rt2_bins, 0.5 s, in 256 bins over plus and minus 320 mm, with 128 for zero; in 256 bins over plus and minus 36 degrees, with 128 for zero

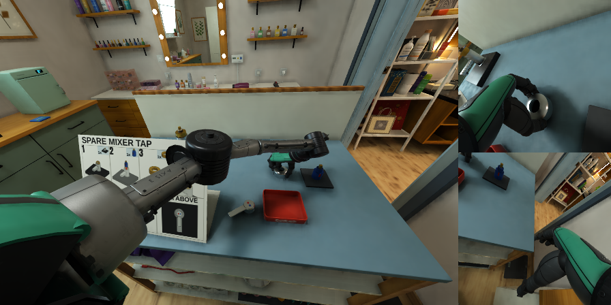R 380 -309 121, -1 -1 -100, 100 -1 -1, 96, tips 15 -12 123, 21 106 124, 4 106 125, -13 107 122, -28 104 102. L 648 79 19, 0 0 -100, -41 -91 0, 47, tips 15 -13 124, 25 -76 125, 6 -75 126, -10 -43 56, -22 -42 51. Base. Head 27 32. Camera 150 41 488, 69 38 -61, 45 -89 -5

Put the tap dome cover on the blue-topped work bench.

0 128 128 128 128 128 128 0 128 128 128 128 128 128 128 128 128 128 128 128 128 128 128 127 126 127 128 131 127 113 127 146 133 129 119 130 128 118 131 128 128 128 128 128 128 128 128 128 128 128
